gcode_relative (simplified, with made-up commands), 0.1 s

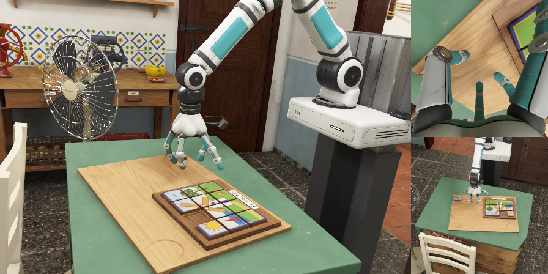R 582 -28 69, -4 0 -100, 99 14 -4, 67, tips 0 -43 147, 112 -36 129, 23 33 147, -24 33 147, -112 -36 129. Base. Camera 1036 915 500, -45 -83 -32, -89 45 8

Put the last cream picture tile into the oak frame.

G91 G1 X-3.9 Y-27.3 Z-0.7 A0.0 B0.0 C0.0 S67.0
